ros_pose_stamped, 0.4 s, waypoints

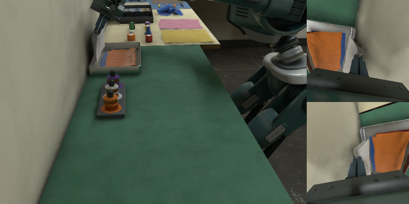R 640 -234 161, 47 18 -87, -88 -1 -48, 2. L 640 -31 161, 47 -17 -86, 88 0 48, 2. Base. Camera 478 1162 449, -3 -89 -45, -100 4 -1
right_pose: {position: {x: 0.6396, y: -0.2341, z: 0.1610}, orientation: {x: -0.702, y: 0.663, z: -0.113, w: 0.232}}
right_gripper: {position: 0.0018}
left_pose: {position: {x: 0.6401, y: -0.0315, z: 0.1607}, orientation: {x: 0.696, y: 0.669, z: 0.116, w: 0.233}}
left_gripper: {position: 0.0018}
base: {forward: 0.0000, left: 0.0000, turn_left: 0.000}

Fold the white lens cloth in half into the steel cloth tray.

right_pose: {position: {x: 0.6395, y: -0.2342, z: 0.1613}, orientation: {x: -0.702, y: 0.663, z: -0.113, w: 0.232}}
right_gripper: {position: 0.0000}
left_pose: {position: {x: 0.6400, y: -0.0314, z: 0.1610}, orientation: {x: 0.696, y: 0.669, z: 0.116, w: 0.233}}
left_gripper: {position: 0.0002}
base: {forward: 0.0000, left: 0.0002, turn_left: 0.000}
